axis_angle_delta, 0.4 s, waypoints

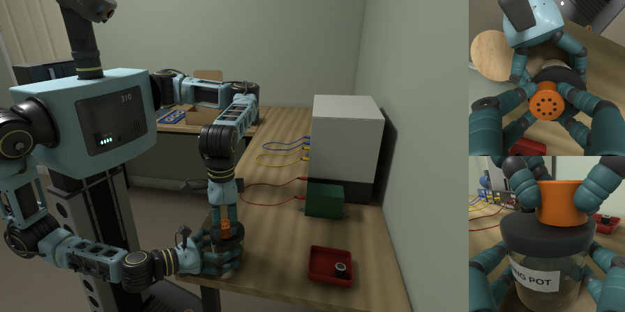R 438 9 840, 51 85 -13, 86 -52 1, 76, tips 19 -45 131, 19 47 131, -19 47 131, -19 -45 131. L 446 -3 918, 0 0 -100, -61 79 0, 20, tips 19 18 130, 19 -19 130, -19 -18 130, -19 17 130. Base. Camera 774 -462 1364, -49 77 -42, 85 52 -4

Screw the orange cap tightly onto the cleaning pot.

right position: 0.1 0.0 0.0; rotation: -0.64 0.75 0.16 0.6; gripper: 6.1; thumb: 0.0 4.2 -0.9; index: 0.2 -6.1 -2.3; middle: 0.2 -6.1 -2.3; ring: 0.2 5.7 -2.3
left position: 0.0 -0.1 0.0; rotation: 0.00 0.01 -1.00 11.3; gripper: 0.6; thumb: 0.0 -0.3 -0.1; index: 0.0 0.4 -0.2; middle: 0.0 0.5 -0.2; ring: 0.0 -0.3 -0.1
base: 0.0 0.0 0.0
